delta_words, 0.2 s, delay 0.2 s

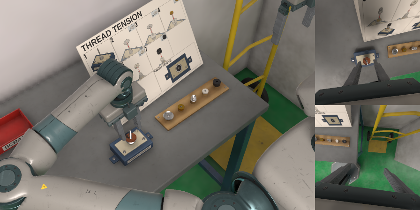R 421 857 963, 0 100 0, 81 0 59, 128. L -72 997 684, 9 99 8, 77 -12 63, 46. Base. Camera 1097, 1 79 62, 100 -1 0

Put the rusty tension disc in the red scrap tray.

R right 0 tipaway 0 L down 33 tipaway 0 B500500500
